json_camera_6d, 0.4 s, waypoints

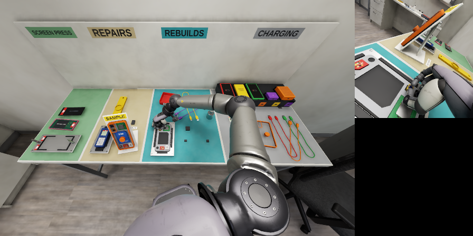R -102 66 688, 1 81 58, -100 0 1, 3, tips 15 28 91, 15 49 92, 5 37 54, -8 36 48. Base. Head -21 55. Camera 627, 0 -57 -82
{"arm": {"position": [-0.102, 0.066, 0.688], "rotation": [-0.008, 0.581, -0.814, -1.000, 0.004, 0.013], "gripper": 0.003, "thumb": [0.015, 0.028, 0.091], "index": [0.015, 0.049, 0.092], "middle": [0.005, 0.037, 0.054], "ring": [-0.008, 0.036, 0.048]}, "base": [0.000, 0.000, 0.000], "head": [-0.362, 0.958]}

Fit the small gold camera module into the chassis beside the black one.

{"arm": {"position": [-0.103, 0.068, 0.692], "rotation": [0.006, 0.573, -0.819, -1.000, 0.021, 0.008], "gripper": 0.000, "thumb": [0.015, 0.032, 0.089], "index": [0.016, 0.044, 0.090], "middle": [0.005, 0.037, 0.054], "ring": [-0.008, 0.036, 0.048]}, "base": [0.000, 0.000, 0.000], "head": [-0.361, 0.958]}
